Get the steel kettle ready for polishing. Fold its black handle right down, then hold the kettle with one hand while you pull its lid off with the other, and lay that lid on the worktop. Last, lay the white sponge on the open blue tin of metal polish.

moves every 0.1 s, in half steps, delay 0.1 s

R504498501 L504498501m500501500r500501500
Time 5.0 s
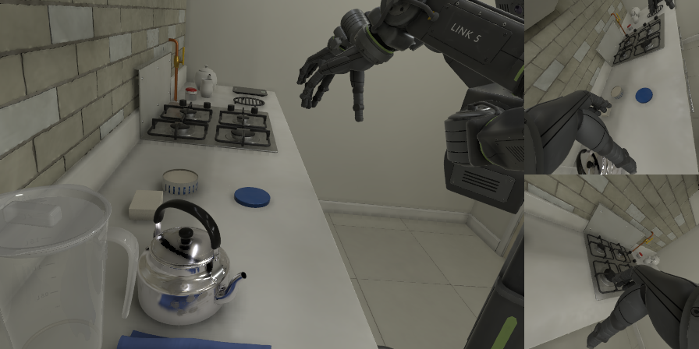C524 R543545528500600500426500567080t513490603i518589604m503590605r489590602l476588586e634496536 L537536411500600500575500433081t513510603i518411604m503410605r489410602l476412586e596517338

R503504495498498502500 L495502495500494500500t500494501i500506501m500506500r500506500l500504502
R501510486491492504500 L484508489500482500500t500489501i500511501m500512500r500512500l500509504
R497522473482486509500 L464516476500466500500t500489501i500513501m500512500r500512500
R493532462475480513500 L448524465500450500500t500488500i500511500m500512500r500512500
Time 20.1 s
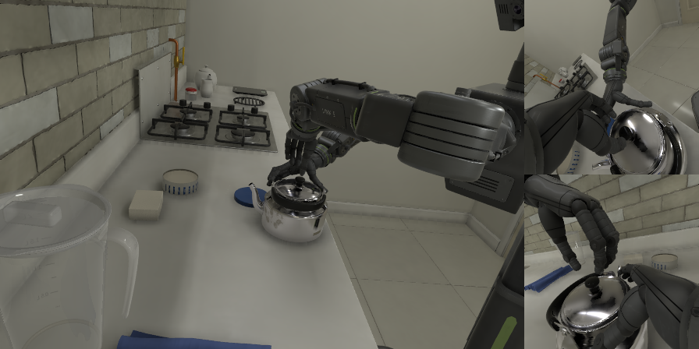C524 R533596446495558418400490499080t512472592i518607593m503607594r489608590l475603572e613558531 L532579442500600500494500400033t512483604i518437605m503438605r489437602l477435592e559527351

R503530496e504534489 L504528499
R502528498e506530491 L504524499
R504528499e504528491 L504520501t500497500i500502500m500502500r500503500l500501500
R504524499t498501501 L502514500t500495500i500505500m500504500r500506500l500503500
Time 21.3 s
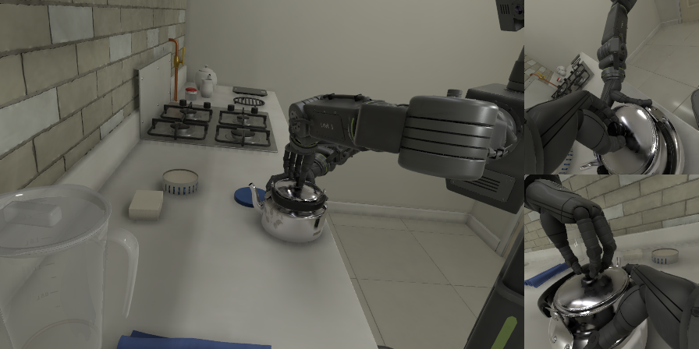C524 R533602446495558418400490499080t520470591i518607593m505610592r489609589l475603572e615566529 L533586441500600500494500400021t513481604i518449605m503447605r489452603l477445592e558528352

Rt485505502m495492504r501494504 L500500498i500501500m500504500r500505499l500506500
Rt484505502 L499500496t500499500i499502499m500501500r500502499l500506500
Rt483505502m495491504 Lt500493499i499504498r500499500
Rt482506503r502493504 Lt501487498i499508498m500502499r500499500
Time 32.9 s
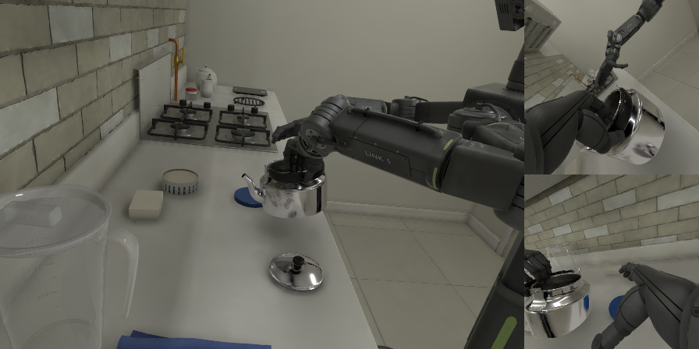C524 R535579478495557418400490499080t513469589i518610590m503611590r489611588l474605570e628561546 L530574421497597523514523404018t516475603i514444605m504446606r490446601l477449592e585535337

L447490440502434502500
L443494440502432502500
L439496437502432502500t499466482m500515492r500502500
L441496439500430502500
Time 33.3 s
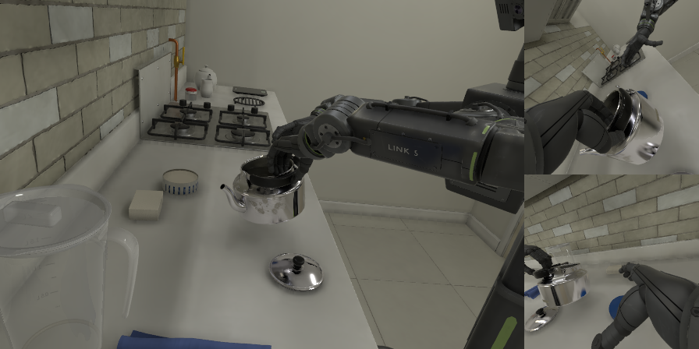C524 R535579478495557418400490499080t513469589i518610590m503611590r489611588l474605570e628561546 L520573412489597520550523416017t516475603i514444605m504446606r490447601l477449592e593528336

L442496442500430502500e497396534
L447496447500432502500e485396542
L452496454502434502500t499466482r501503499
L457494461501434504500
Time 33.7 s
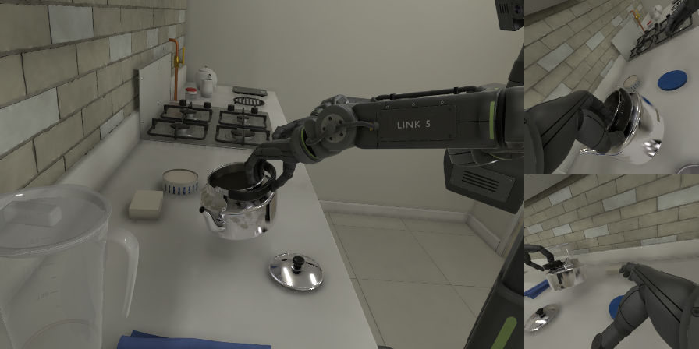C524 R535579478495557418400490499080t513469589i518610590m503611590r489611588l474605570e628561546 L509573401482598513580522444018t515475603i514444605m504446606r489446601l477449592e593512341

L456494463501432504500
L458492465499430506500t498466483i503526489e466554487
L461492470499430504500e454542497
L466492477499430506500
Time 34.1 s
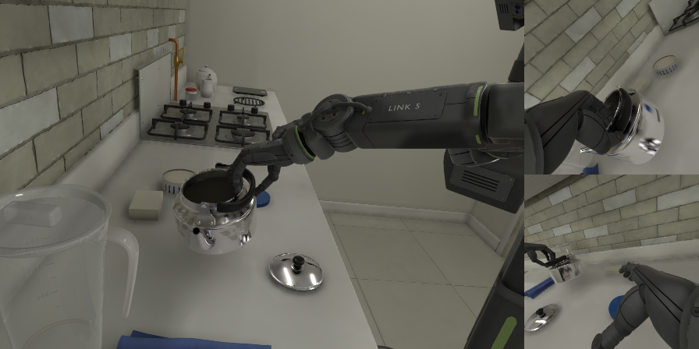C524 R535579478495558418400490499080t513469589i518610590m503611590r489611588l474605570e628561547 L501573394478597506595522478018t514475603i514444605m504446606r490446601l477449592e590514341

L471492482499432504500
L474494487499432504500t501464482i500523490r500504499
L478496489498432502500
L481498492498432502500e416514534
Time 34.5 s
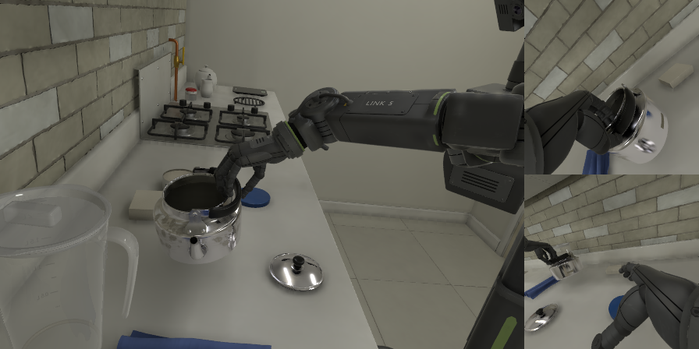C524 R535579478495557418400490499080t513469589i518610590m503611590r489611588l474605570e628561547 L495573390477597496596523518018t510477603i517446605m504446606r491443601l477449592e580519342

L485498495498438502500e423480546
L489500496498444502500e432438564
L490500498498446502500t505464483m500516492e439408582
L490502498498442502500e436398603
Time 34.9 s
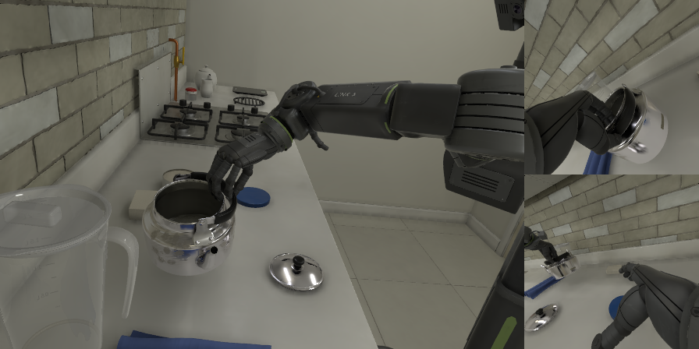C524 R535579478495558418400490499080t513469589i518610590m503611590r489611588l474605570e628561547 L492573389481597488582523552018t509476603i515445605m504445606r490443602l477449592e567517348

L489508502497442504500e435414611
L485520505497452504500e438450598
L483534505497464504500e443482578
L485548503500472502500e446502565
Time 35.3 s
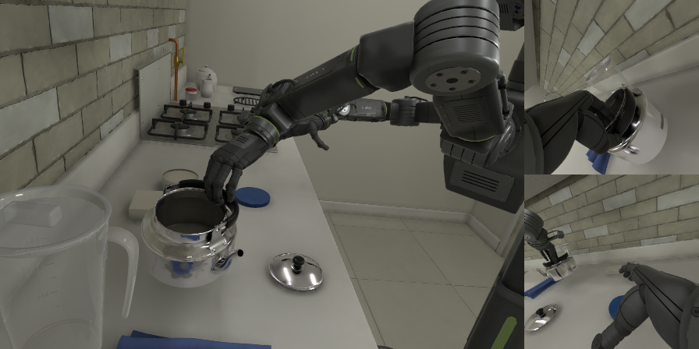C524 R535579478495557418400490499080t513469589i518610590m503611590r489611588l474605570e628561547 L489575388486597481561524576018t510477604i515445605m504445606r490443601l477449592e557502365

L491556502500478502500t506464482r499505499e449512559
L495558503500482502500e454512558
L497554504498486502500e460512555
L500544502e468510547
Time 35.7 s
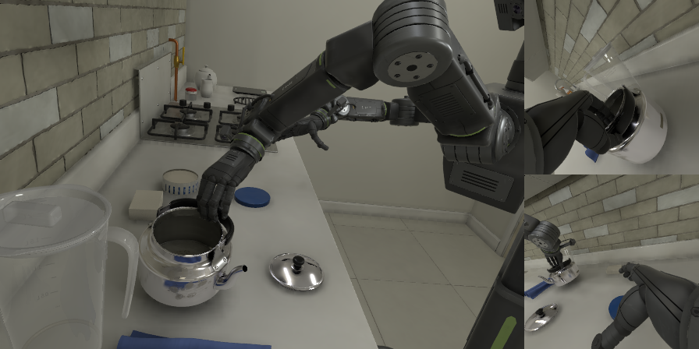C524 R535579478495558418400490499080t513469589i518610590m503611590r489611588l474605570e628561547 L487585389488597480549524584018t511476604i515445605m504446606r490444601l477449592e549503376

L504530501e478506536
L504518499e486500528
L505516497t501476492i501515495m500509496r500502500e489498524
L505512497t499496499i500502500m500501500r500500501e491496525
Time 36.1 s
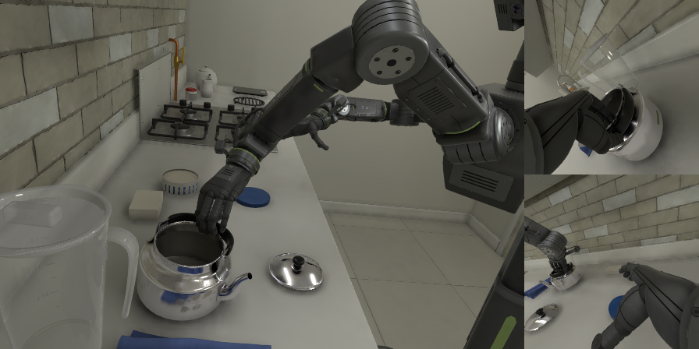C524 R535579479495557418400490499080t513469589i518610590m503611590r489611588l474605570e628561547 L486592389489597478546525586018t512477604i515446605m504447605r489445600l477449592e545504382

L505510497t499500500i500499500m500499500r500499501l500499500e494496521
Lt500500499i500498500m500498500r500498501l500498500
Lt500500499i500497500m500497500r500498500l500497500
Lt501500499i500496500m500497500r500498500l500497500
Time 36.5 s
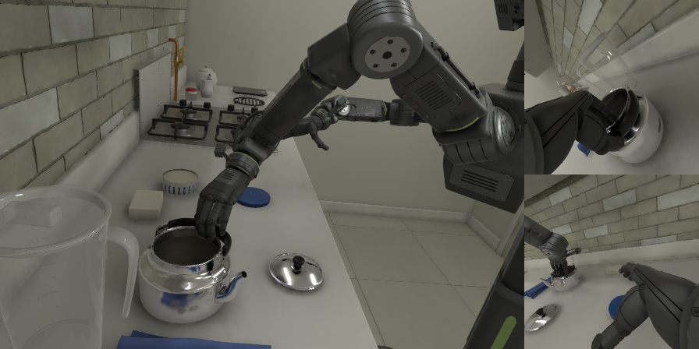C524 R535579478495557418400490499080t513469589i518610590m503611590r489611588l474605570e628561546 L486593389489597478546525585023t511481604i515445605m504445606r490443601l477449592e544503386

Lt501504500i500492500m500492500r500492500l500490500
Lt501510500i501488500m500488499r500488501l500486500
Lt501514500i502487500m500487499r500483501l500485500
Lt501509501i502492500m500491500r500491501l501490500
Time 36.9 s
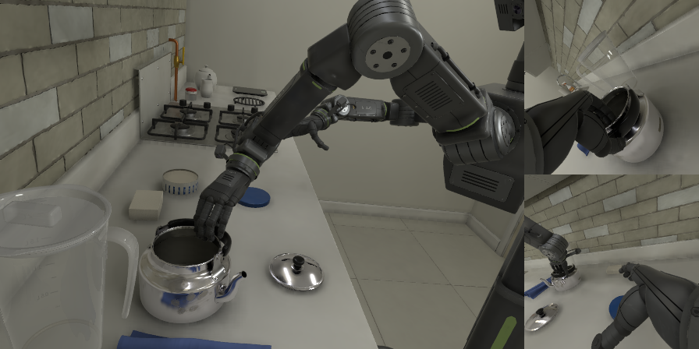C524 R535579478495558418400490499080t513469589i518610590m503611590r489611588l474605570e628561547 L486594389489597478546525586035t512485604i515437605m504437606r490435601l476439592e544503386

Lt500503500m500496500r500498500
L504496501i501499500r500503500l500496499
hold
Lt500499500
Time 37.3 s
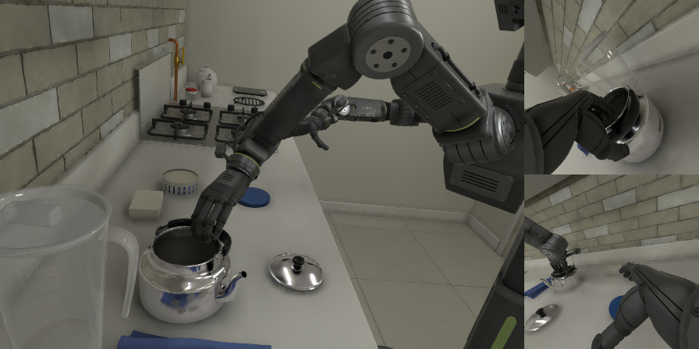C524 R535579478495557418400490499080t513469589i518610590m503611590r489611588l474605570e628561547 L486594389489597478546525586051t512493604i517429605m504429605r490427602l477428592e544503386

L504498501l500499500
hold
L504496501
L504482501
L502462500
L502432500
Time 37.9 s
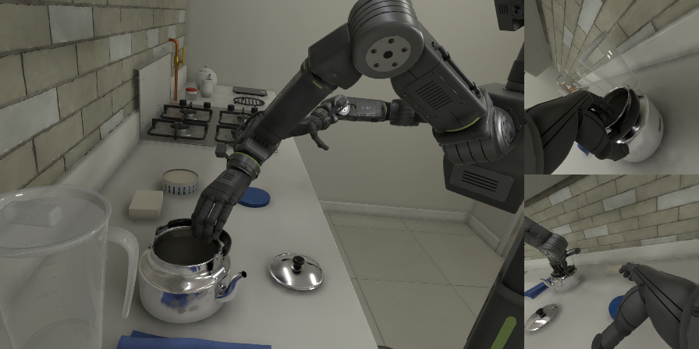C524 R535579478495557418400490499080t513469589i518610590m503611590r489611588l474605570e628561547 L486593389489597478546525586051t512492604i518429605m504429605r490428602l477426592e544502386

L502406498e538452491
L504388499e546446493
L504384499t500501500i500499500m500499500r500499500l500499500e548448493
L504398501t500507500i500493500m500493500r500494500l501497499e542458494
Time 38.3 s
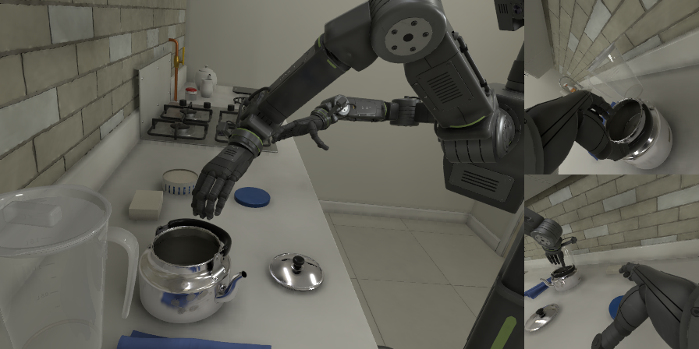C524 R535579478495557418400490499080t513469589i518610590m503611590r489611588l474605570e628561547 L486579389488597478546524586051t512492604i518429605m504429605r490428602l477426592e550495384

L504418501t500512500i500488500m500488500r500488500l501492498e531470496
L502448500t500516499i500485499m500485500r500487500l500490496e518484500
Lm500489500r500490500e508494502
Lr500494500l499494497
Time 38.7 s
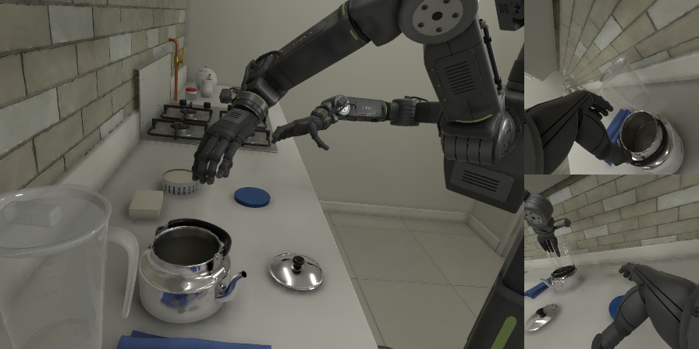C524 R535579478495557418400490499080t513469589i518610590m503611590r489611588l474605570e628561546 L486564389489597478546525586073t512503604i518417605m504418605r489417603l477419589e557488382

hold
hold
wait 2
L504498499
hold
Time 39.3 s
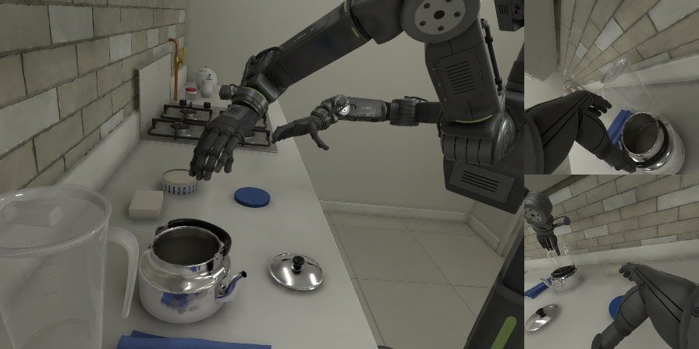C524 R535579478495557418400490499080t513469589i518610590m503611590r489611588l474605570e628561547 L486563389489597478546525586081t512510603i518412604m503412605r489411603l476413586e558488382

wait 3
L500500500502500500500
L492502500506504499500e493514482
L482504500513512498500e493528462
L469508502519520498500e491546441
L457512502525526499500e490566427
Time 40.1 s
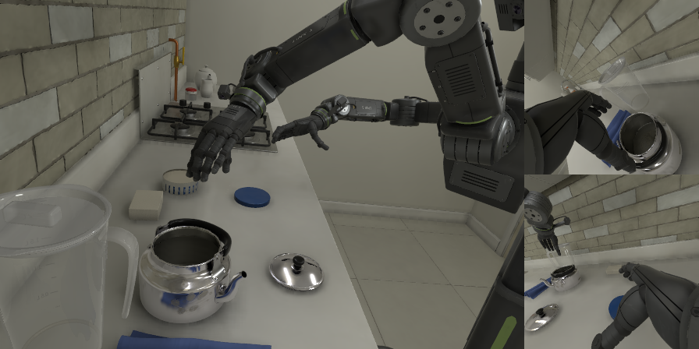C524 R535579478495557418400490499080t513469589i518610590m503611590r489611588l474605570e628561547 L485564389489598481548522585081t512510603i518412604m503412605r489411603l476413586e557490380

L444516505528532502500e486590418
L435518507530536504500e484610417
L430522514531542506500e479636422
L426528524531544510500e476656436
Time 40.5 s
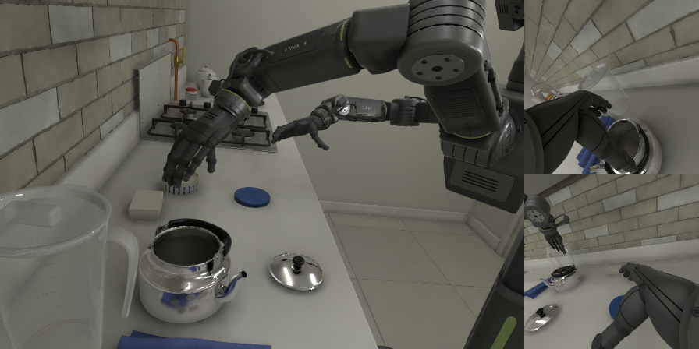C524 R535579478495558418400490499080t513469589i518610590m503611590r489611588l474605570e628561547 L475567391488599499562509578081t512510603i518412604m503412605r489411603l476413586e555503366

L422534535530546514500e469670459
L421540549527546518500e466680485
L424544564525546519500e462680515
L428546583520544520500e460674547
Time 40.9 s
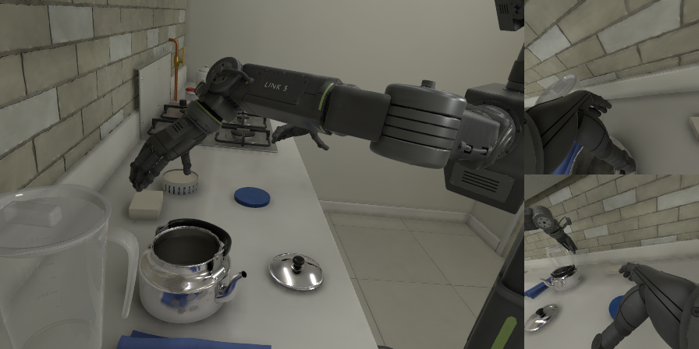C524 R535579478495558418400490499080t513469589i518610590m503611590r489611588l474605570e628561547 L462572396485597520581500559081t512510603i518412604m503412605r489411603l476413586e551531358

L436544603518544522500e456658575
L443538619514540521500e460640596
L456532628510538520500e464616607
L466524630506534520500e470592610
